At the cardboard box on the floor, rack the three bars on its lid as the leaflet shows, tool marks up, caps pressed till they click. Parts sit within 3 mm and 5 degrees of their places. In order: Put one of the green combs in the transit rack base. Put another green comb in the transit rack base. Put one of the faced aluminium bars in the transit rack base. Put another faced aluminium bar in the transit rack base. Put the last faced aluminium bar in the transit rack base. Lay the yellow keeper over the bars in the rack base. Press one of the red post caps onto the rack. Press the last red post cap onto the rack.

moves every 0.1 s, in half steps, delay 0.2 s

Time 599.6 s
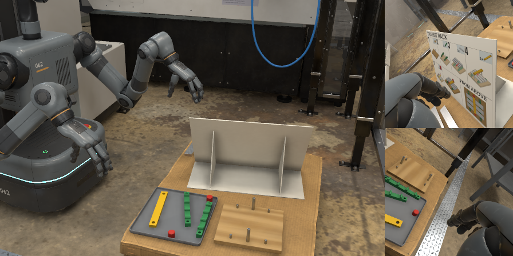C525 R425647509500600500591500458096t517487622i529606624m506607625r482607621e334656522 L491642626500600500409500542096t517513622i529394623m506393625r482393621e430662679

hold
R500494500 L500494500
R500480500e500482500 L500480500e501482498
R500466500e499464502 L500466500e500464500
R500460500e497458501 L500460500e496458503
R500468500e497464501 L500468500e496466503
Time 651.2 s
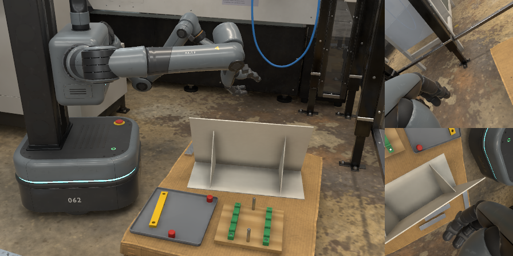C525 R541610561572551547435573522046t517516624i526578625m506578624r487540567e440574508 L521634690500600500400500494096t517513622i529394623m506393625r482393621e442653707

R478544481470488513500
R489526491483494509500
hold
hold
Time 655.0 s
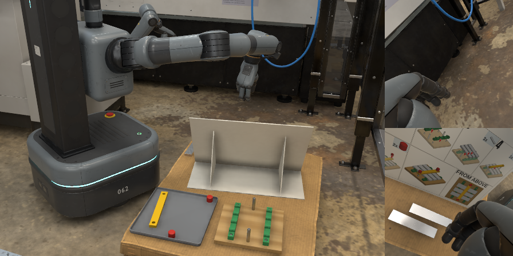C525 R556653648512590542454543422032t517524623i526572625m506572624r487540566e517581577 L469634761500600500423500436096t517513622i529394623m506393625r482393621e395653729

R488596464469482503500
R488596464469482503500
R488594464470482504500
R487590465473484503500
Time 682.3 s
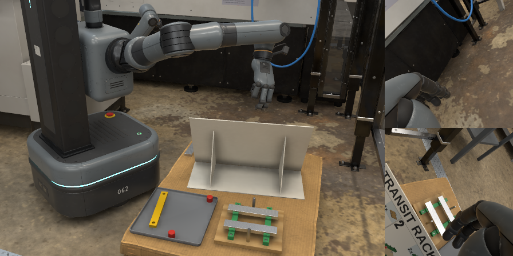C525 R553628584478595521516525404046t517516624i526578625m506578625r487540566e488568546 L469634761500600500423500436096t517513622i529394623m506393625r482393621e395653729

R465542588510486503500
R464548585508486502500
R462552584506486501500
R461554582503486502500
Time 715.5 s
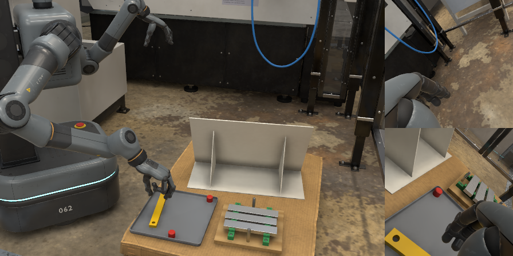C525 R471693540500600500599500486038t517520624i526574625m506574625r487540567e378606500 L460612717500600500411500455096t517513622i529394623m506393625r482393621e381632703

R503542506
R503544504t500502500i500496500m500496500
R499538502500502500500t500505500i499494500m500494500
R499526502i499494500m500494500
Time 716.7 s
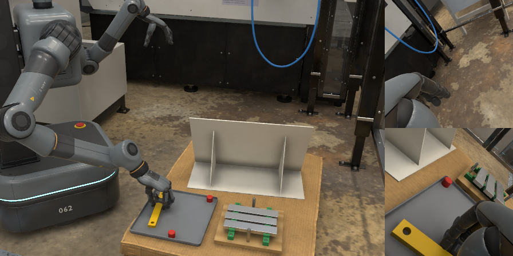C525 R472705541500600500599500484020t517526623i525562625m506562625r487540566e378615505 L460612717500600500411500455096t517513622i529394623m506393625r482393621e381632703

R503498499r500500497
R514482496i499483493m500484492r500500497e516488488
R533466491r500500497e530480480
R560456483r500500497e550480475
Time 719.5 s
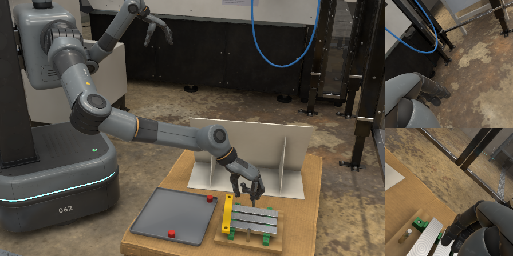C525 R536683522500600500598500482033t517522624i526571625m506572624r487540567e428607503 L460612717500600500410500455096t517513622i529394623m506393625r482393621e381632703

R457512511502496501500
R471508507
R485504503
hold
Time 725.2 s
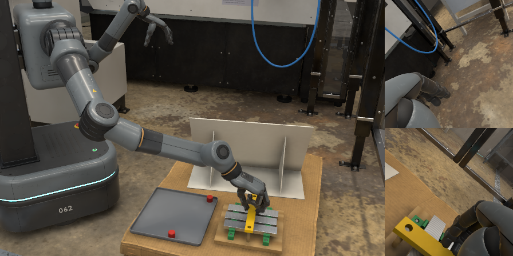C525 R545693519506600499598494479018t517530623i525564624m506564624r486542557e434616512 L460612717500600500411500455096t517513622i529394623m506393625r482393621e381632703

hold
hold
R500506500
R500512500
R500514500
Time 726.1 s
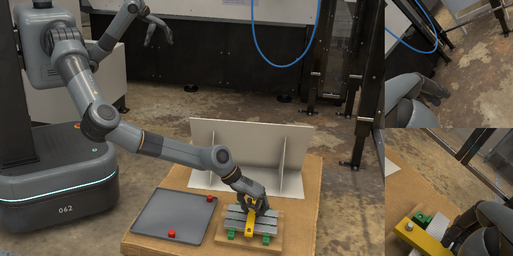C525 R545696519506600500598494479018t517530623i525564624m506564624r486542557e434618514 L460612717500600500411500455096t517513622i529394623m506393625r482393621e381632703

R498500499
R498498499t503523492i499487496m500488495
Rt501508498i500495499m500496499
Rt500499500i500501500m500501500
Rt500499500i500501500m500501500
Rt500499500i500502500m500501500
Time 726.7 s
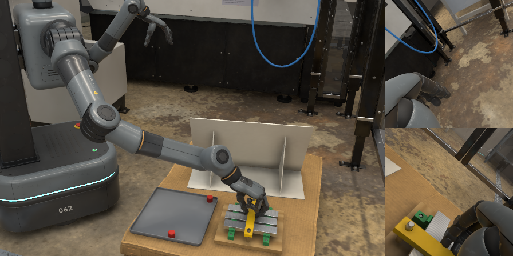C525 R545696519506600499598494479020t517529623i525565625m506565625r486542557e434618513 L460612717500600500411500455096t517513622i529394623m506393625r482393621e381632703

Rt500498500i500502500m500502500
Rt500494500i501505500m500505500r500499501
Rt500492500i501505500m500506500r500499505
Rt500493500m500504500r500498506
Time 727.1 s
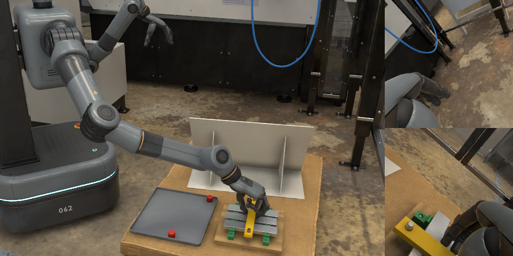C525 R545696519506600499598494479025t517527623i525568625m506567625r487542557e434618513 L460612717500600500411500455096t517513622i529394623m506393625r482393621e381632703

Rt500495500r500499506
R498498499r500499505
R488484498499500502500r500500503
R470468492t500501501r500500502e475472463
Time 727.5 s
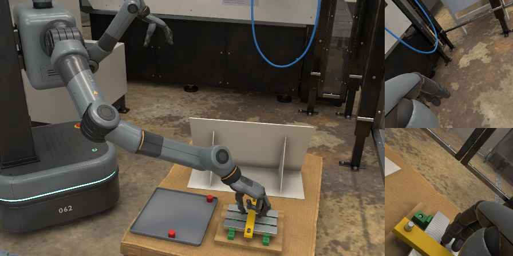C525 R545696519506600499598494479037t517519623i526572625m506572625r487540564e434618513 L460612717500600500411500455096t517513622i529394623m506393625r482393621e381632703

R442466486t500502501
R417472481501498503500t500502500
R404480479
R400484478501498503500t500501500
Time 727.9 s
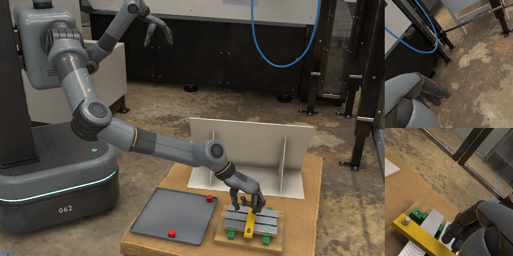C525 R535690517505600499598495479037t517520624i526572625m506572625r487540567e424611503 L460612717500600500411500455096t517513622i529394623m506393625r482393621e381632703

R399490476502498505500
R397494475502496505500
R397500475e419460478
R397504475501498503500
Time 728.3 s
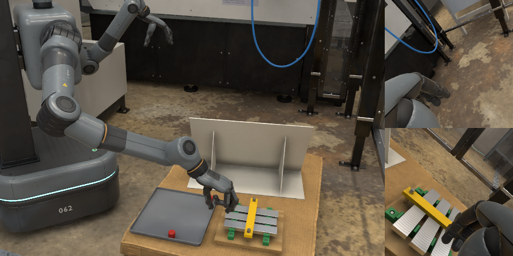C525 R514687511503600499598497480035t517521624i526572625m506572625r487540567e405602495 L460612717500600500410500455096t517513622i529394623m506393625r482393621e381632703

R399508476502498505500
R404514474
R427524480501498503500
R454528488
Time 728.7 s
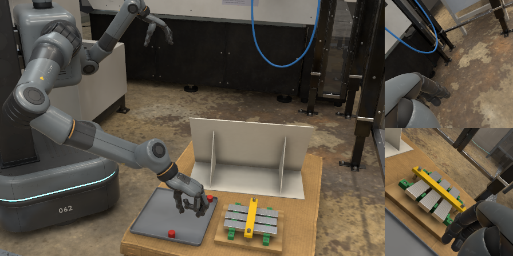C525 R491687506501600500598499482035t517521624i526572625m506572625r487540567e388596494 L460612717500600500411500455096t517513622i529394623m506393625r482393621e381632703

R478520495
hold
hold
R500500500
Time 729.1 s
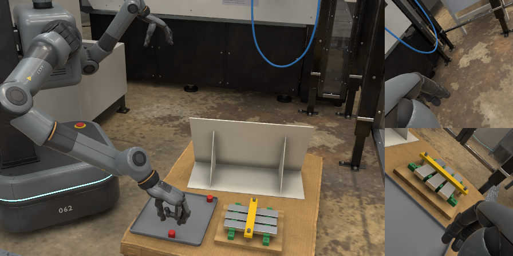C525 R483692504500600500598500483035t517521624i526572625m506572625r487540567e383597495 L460612717500600500411500455096t517513622i529394623m506393625r482393621e381632703

R500502500
R501516503
R502532505
R499544506
R500546504t500504500i500496500m500497500
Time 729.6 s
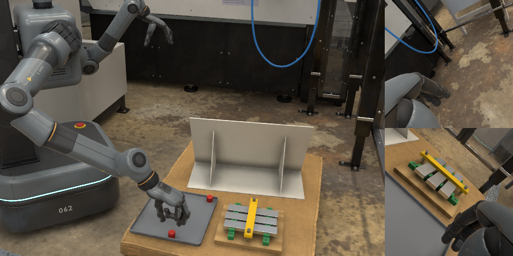C525 R483694504500600500598500483035t517521624i526572625m506572625r487540567e383601496 L460612717500600500411500455096t517513622i529394623m506393625r482393621e381632703

R501540503t500506500i499494500m500495500
R500528500t500506500i499494500m500495500
R497514501t500505500i499494500m500495500
Rt500505500i499494500m500495500
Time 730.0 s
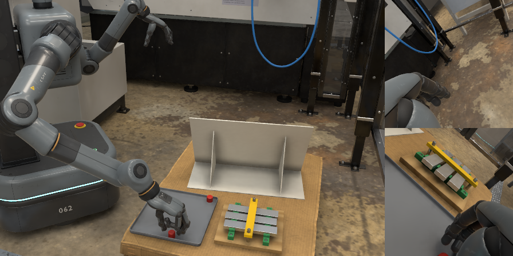C525 R483703505500600500598500483027t517525624i525568625m506569625r487540567e384608499 L460612717500600500411500455096t517513622i529394623m506393625r482393621e381632703

R500500500t500505500i499494500m500495500
Rt500505500i499494500m500494500
Rt500500499i499494500m500499500
Rt500507498i500496498m500496498
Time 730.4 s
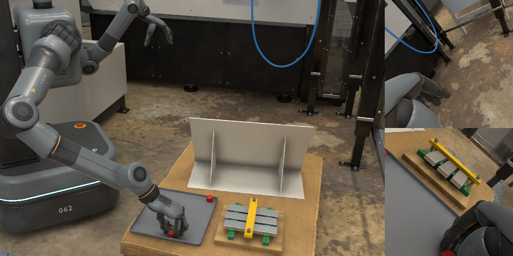C525 R483704505500600500598500483016t517530624i525561625m506564625r487540567e384609499 L460612717500600500411500455096t517513622i529394623m506393625r482393621e381632703

Rt502521493i499491496m500491495r500500498
Rt503527490i499490495m500488494r500500497
R503496499i499490496m500489495r500500497
R510484499500502500500t503524491m500488495r500500497
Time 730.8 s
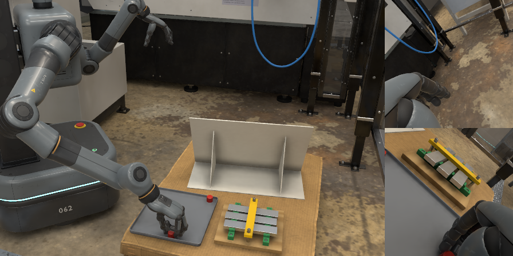C525 R483704505500600500598500483012t517531623i524558624m506562624r487540565e384609499 L460612717500600500411500455096t517513622i529394623m506393625r482393621e381632703

R521468496500504500500r500500497e520474484
R545460489500506500500r500500497e538472480
R569460483500508500500
R582464480500510500500r500500497
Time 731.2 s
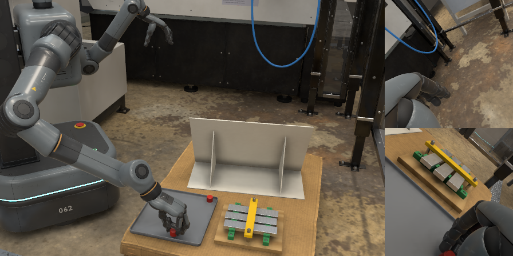C525 R486700504500600500598500480012t517532623i524558624m506563625r487540561e388605497 L460612717500600500411500455096t517513622i529394623m506393625r482393621e381632703

R587466480500512500500
R588470478500514500500t503525491i499489496m500487494r500501498
R589474476498514499500t503528489i499487495m500485493
R591474477498512499500t504531487i499486494m500484492r500501499
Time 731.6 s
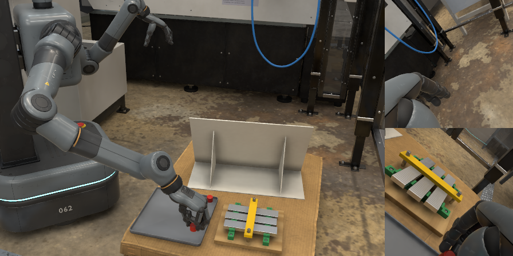C525 R504693500500600500596500473012t517532623i524558624m506563625r487540558e403603495 L460612717500600500411500455096t517513622i529394623m506393625r482393621e381632703

R591476477498512499500t504532486i499485494m500483492r500501499
R586478477498512499500r500501499
R581480479500512500500r500501499
R564484483500510500500
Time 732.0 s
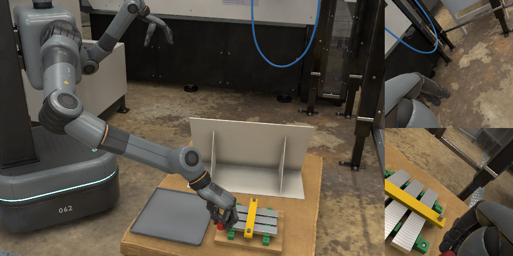C525 R524688495500600500593500464011t517533623i524557624m506563625r487542557e420605499 L460612717500600500411500455096t517513622i529394623m506393625r482393621e381632703

R546488487498508499500
R523494492
Rt504525490i499489496m500486494r500501500
R500500500t503522492i499490497m500487495
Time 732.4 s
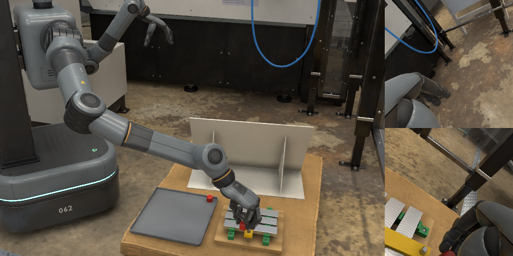C525 R536685491499600500591501458011t516533623i524557624m506563625r486543556e429606503 L460612717500600500411500455096t517513622i529394623m506393625r482393621e381632703

Ri499490496m500487494
R501502503
R505508512499500497500
R511516525
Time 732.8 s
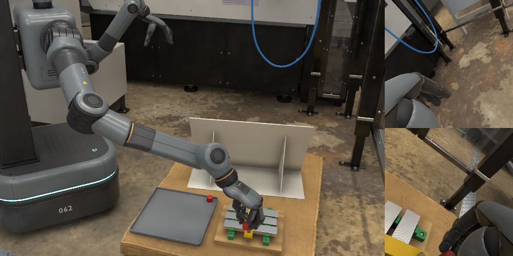C525 R537685491500600500591500457011t517532623i524558624m506563625r486543556e429607503 L460612717500600500411500455096t517513622i529394623m506393625r482393621e381632703

R514522528497500496500
R513522526
R507522516
R502518505
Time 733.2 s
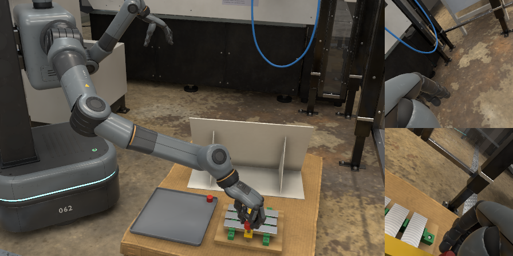C525 R539689496502600499590498457011t517532623i524558624m506563625r486543556e431611507 L460612717500600500411500455096t517513622i529394623m506393625r482393621e381632703

R499510502
hold
hold
hold
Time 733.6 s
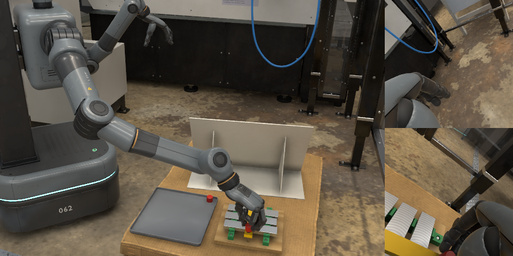C525 R540692498502600498590497457011t517532623i524558624m506563625r486543556e431613508 L460612717500600500411500455096t517513622i529394623m506393625r482393621e381632703

R500506500
R500512500t503526490i499488496m500485494
R500514500t503525491i499489496m500486494
R498512499t503523491i499490496m500487494
R498514499500500500500t504526490i499489496m500486494
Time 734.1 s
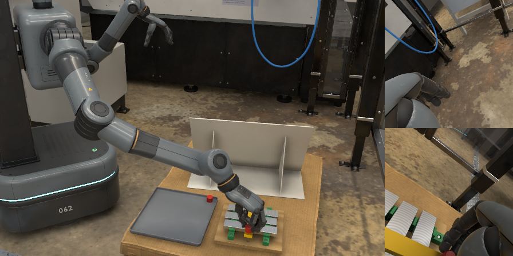C525 R540693498502600498590497458011t517532623i524558624m506563625r486543556e432614509 L460612717500600500411500455096t517513622i529394623m506393625r482393621e381632703

R498518499t504529488i499487495m500484493
R498522499t504532486i499486494m500483492
R497524498
hold
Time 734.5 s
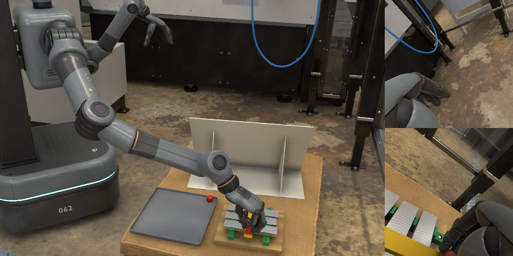C525 R540693498503600498590497458011t517532623i524557624m506562624r486543556e432615510 L460612717500600500410500455096t517513622i529394623m506393625r482393621e381632703

Ri499486494m500485493
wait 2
R496514500
R496508500e500492496
R497500498
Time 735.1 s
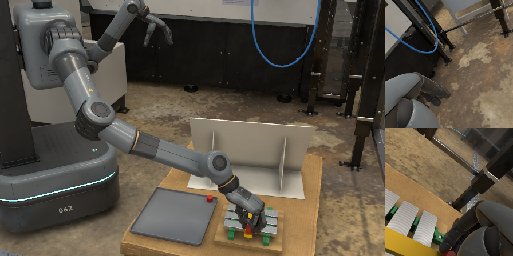C525 R540694498503600498591497458010t517533623i524556624m506562624r486543556e432615509 L460612718500600500411500455096t517513622i529394623m506393625r482393621e381632703

R497496498
R498494499
hold
Rm500482492
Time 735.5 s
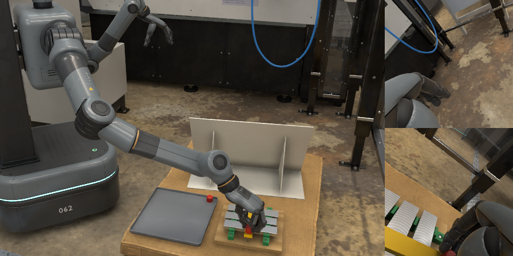C525 R540693498502600499590497458010t517533623i524556624m506563624r486543556e432613508 L460612717500600500411500455096t517513622i529394623m506393625r482393621e381632703

hold
Rt503524491i499489496m500487495
R498498499t501508498i500496499m500495499
Rt500499500i500501500m500501500
Rt500499500
Rt500499499i500501499m500501499
Rt500498499i500501499m500502499
R500496500t500494500i501506500m500505500r500499502
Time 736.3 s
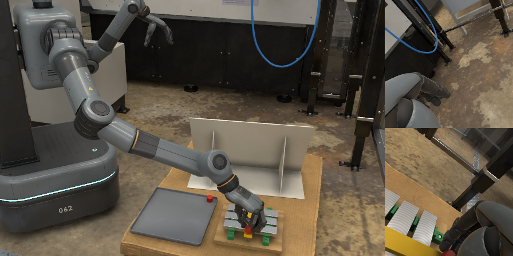C525 R540693498502600499590497457015t517531623i525560624m506565625r486543556e432613508 L460612717500600500411500455096t517513622i529394623m506393625r482393621e381632703

R499478502t500489500i501514500m500512500r500498505
R496460511500498500500t500496500i501508500m500505500r500497506
R481462538500494500500t500498500i500504500m500502500r500498506
R466476566502490501500m500497500r500499505
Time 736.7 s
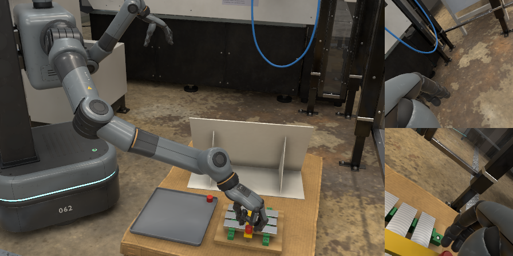C525 R539689498503600498591497458033t517523623i526571624m506575624r487541561e430611506 L460612717500600500410500455096t517513622i529394623m506393625r482393621e381632703

R459492582501488503500m500497500
R455504589501488503500r500500502
R454512591501486503500e474506493
R456514588502486501500e480508495
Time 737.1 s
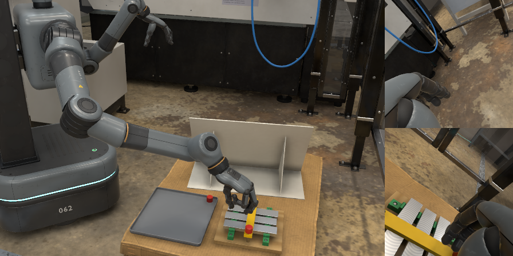C525 R531686515502600499594498465031t517523623i526571624m506571624r487540566e423610503 L460612717500600500410500455096t517513622i529394623m506393625r482393621e381632703

R456518588502486501500e483514502
R454520587501488503500
R455520585501488503500
R458520580501488503500
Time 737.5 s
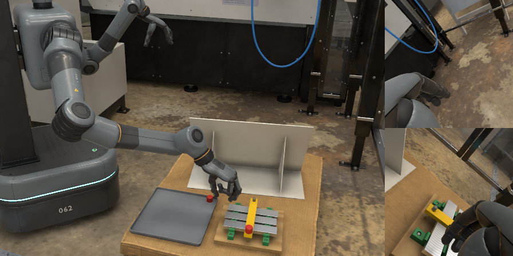C525 R521689534501600499597498475031t517523623i526571624m506571624r487540566e419613503 L460612717500600500411500455096t517513622i529394623m506393625r482393621e381632703

R467516564502490501500
R478510547502492501500
R486508524
R496502507
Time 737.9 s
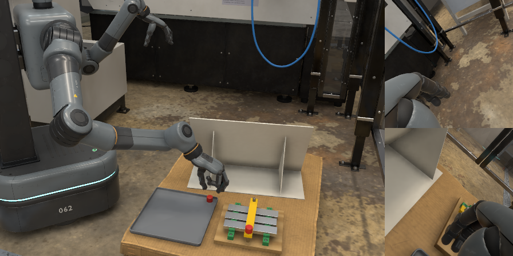C525 R514692548501600500598499482031t517523623i526571624m506571624r487540566e416618505 L460612717500600500411500455096t517513622i529394623m506393625r482393621e381632703

hold
hold
R500514504501500498500
R500528509499500497500
R500538509499500497500e501520514
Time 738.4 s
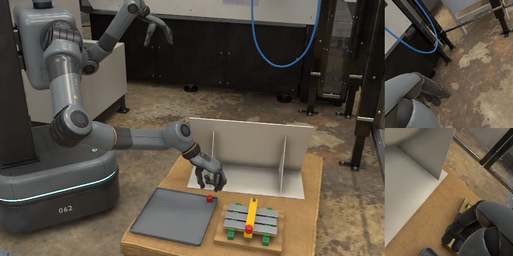C525 R513693549501600500598499483031t517523623i526571624m506571624r487540566e416619506 L460612717500600500411500455096t517513622i529394623m506393625r482393621e381632703

R501538507499500497500
R500530504
R500520500
R498512499
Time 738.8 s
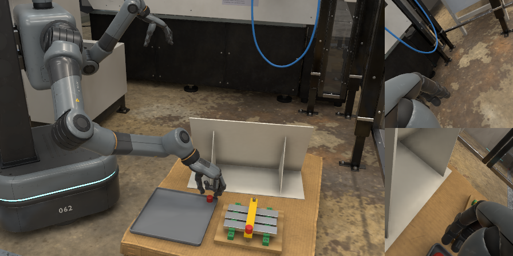C525 R513701552502600499598498483031t517523623i526571624m506571624r487540566e416623509 L460612717500600500411500455096t517513622i529394623m506393625r482393621e381632703

hold
hold
Rt500501500i500498500m500498500
Rt500504500i500496500m500495500
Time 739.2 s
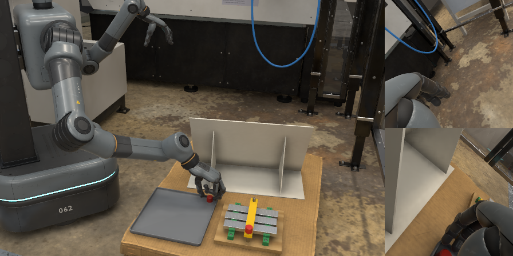C525 R513703551502600499598498483031t517523623i526570624m506571624r487540566e416624510 L460612717500600500411500455096t517513622i529394623m506393625r482393621e381632703

hold
Ri500496500m500495500
Rt500503500i500496500m500495500
Ri500496500m500495500
Rt500503500i500496500m500495500
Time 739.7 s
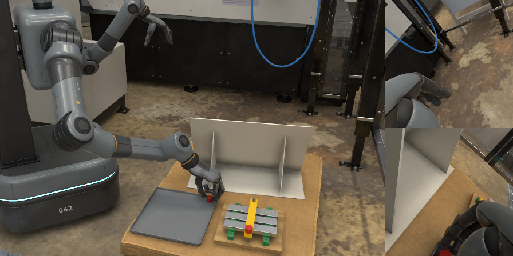C525 R513703551502600499598498483022t517527623i525566624m506565624r487540566e416624510 L460612717500600500411500455096t517513622i529394623m506393625r482393621e381632703

Rt499503500i500496500m500495500
Rt499499500i500496500m500499500
Ri500498500m500501500
Rt501504499m500498499
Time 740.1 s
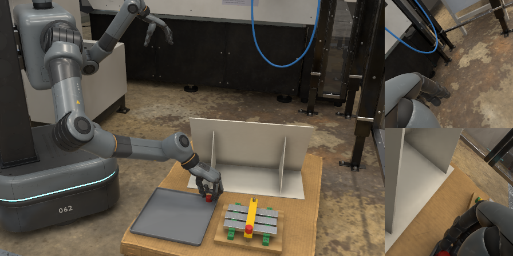C525 R513703551502600499598497483015t517529623i525561625m506560625r487540566e416624510 L460612717500600500411500455096t517513622i529394623m506393625r482393621e381632703

Rt501510498i500499499m500496498r500500498
Rt501507499m500497499r500500497
Ri500498499m500497499r500500497
Rr500500497
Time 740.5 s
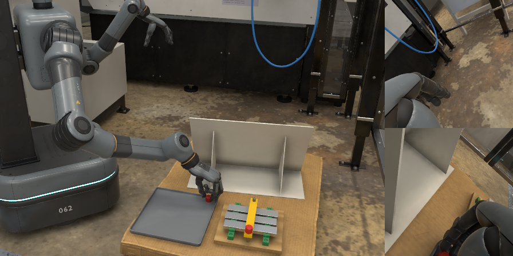C525 R513703551502600499598498483014t517530623i525561624m506559624r487540565e416624510 L460612717500600500411500455096t517513622i529394623m506393625r482393621e381632703

R497500498t500505499m500496499r500500497
R490500497r500500497
R485500494
R482500492
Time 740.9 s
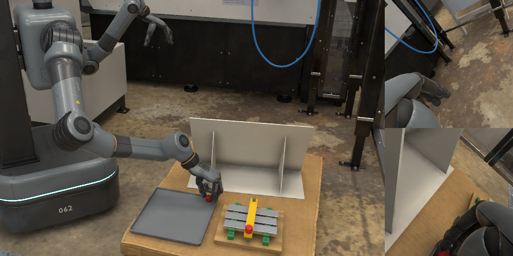C525 R513703551502600499598498483013t517530623i525561624m506559625r487540561e415624509 L460612717500600500411500455096t517513622i529394623m506393625r482393621e381632703

R486500492t500506499i500497500r500501499
R491502495t500504499i500498500m500497499
Rt500501500i500499500m500499500
Rt500499500i500501500m500501500r500499501
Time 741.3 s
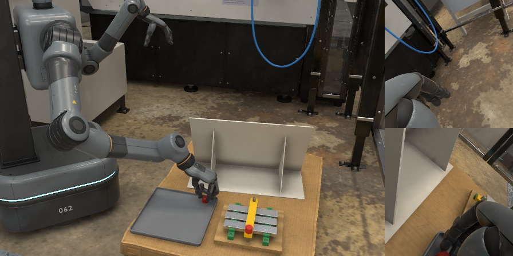C525 R509702550503600499598497482013t517530623i525560625m506559625r487541559e413623508 L460612717500600500411500455096t517513622i529394623m506393625r482393621e381632703

Rt500499500i500502500m500501500
Rt500498500i500503500m500502500
Rt500497500i500503500m500503500
Rt500494500i501506500m500508500r500500501
Rt500493500i501508500m500511500r500500504
